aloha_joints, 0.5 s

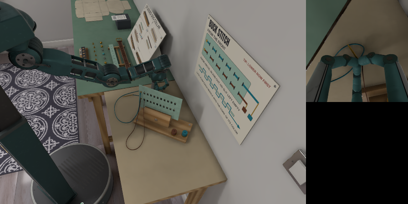R joints 36 52 51 36 -103 89, 564 -287 24, 1 -10 -99, -46 -88 8, 0, tips 0 -4 137, 10 6 137, -7 4 137. Torso joints 581. Base. Camera -194 -753 889, 56 37 -74, 59 -81 4
[0.629, 0.911, 0.890, 0.636, -1.797, 1.550, 0.00, 0.000, -0.004, 0.137, 0.010, 0.006, 0.137, -0.007, 0.004, 0.137, 0.581, 0.000, 0.000, 0.000]

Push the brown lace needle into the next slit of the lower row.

[0.585, 1.021, 0.743, 0.323, -1.908, 0.955, 0.03, 0.000, 0.010, 0.125, -0.006, -0.004, 0.122, 0.012, -0.007, 0.120, 0.581, 0.000, 0.000, 0.000]
